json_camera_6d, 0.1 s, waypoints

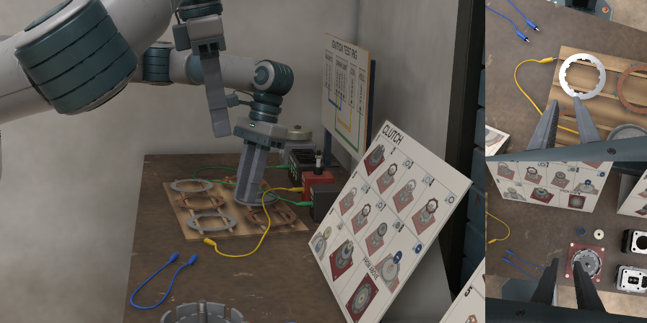R -32 -54 1074, 16 95 28, 10 26 -96, 28. L 5 72 1550, -23 97 11, -56 -22 80, 28. Base. Camera 561, 1 -96 -26
{"right": {"position": [-0.032, -0.054, 1.074], "rotation": [0.981, -0.184, 0.055, 0.103, 0.262, -0.959], "gripper": 0.028}, "left": {"position": [0.005, 0.072, 1.550], "rotation": [-0.794, -0.120, -0.596, -0.563, -0.222, 0.796], "gripper": 0.028}, "base": [0.000, 0.000, 0.000]}

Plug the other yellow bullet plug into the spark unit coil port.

{"right": {"position": [-0.032, -0.054, 1.074], "rotation": [0.982, -0.180, 0.065, 0.110, 0.258, -0.960], "gripper": 0.028}, "left": {"position": [-0.013, 0.077, 1.527], "rotation": [-0.946, -0.211, -0.246, -0.187, -0.265, 0.946], "gripper": 0.028}, "base": [0.000, 0.000, 0.000]}
